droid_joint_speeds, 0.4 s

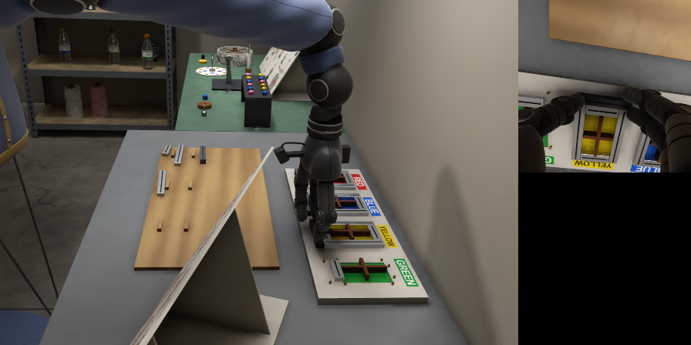R joints 112 23 -120 85 -70 23 45, 878 -134 48, -1 2 -100, -27 96 2, 53, tips 0 -38 176, 15 32 177, -15 42 178. Torso joints 530. Base. Camera 855 -1009 561, -9 90 -43, 99 12 4

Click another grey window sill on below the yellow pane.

[0.01, 0.00, 0.00, 0.00, -0.01, 0.01, 0.00, 0.55, 0.000, -0.023, 0.004, 0.000, 0.019, 0.002, 0.000, 0.021, 0.003, 0.000, 0.000, 0.000, 0.000]
